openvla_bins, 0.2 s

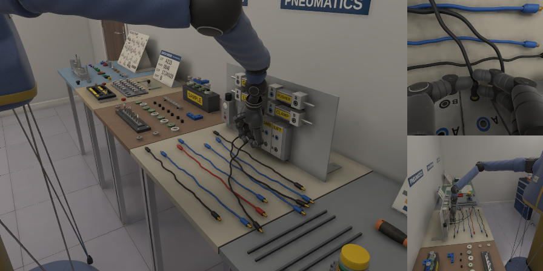R 182 25 1302, 0 75 66, -44 -59 68, 2, tips 0 -15 158, 15 5 160, -15 14 161. Base. Camera 639, -3 -90 -43

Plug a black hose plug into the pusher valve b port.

132 126 130 128 128 128 0 128 128 128 128 128 128 128 128 128 128 128 128
